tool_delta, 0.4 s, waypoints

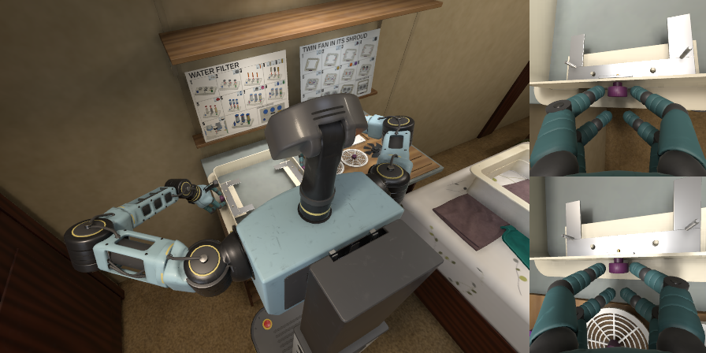R 147 783 802, -24 90 -36, -39 26 89, 29, tips 18 -23 131, 19 22 131, -19 11 128, -19 -11 128. L -239 785 634, 37 83 41, 40 26 -88, 31, tips 19 24 131, 19 -24 131, -19 -15 129, -19 15 129. Base. Camera 828, -4 72 70, 100 6 0

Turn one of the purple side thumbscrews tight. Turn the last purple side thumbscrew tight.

R499501499408502464499t500500500i500501500m500511503r500490503 L502506499416502449499t500500500i500501500m500493502r500507502 B500500500
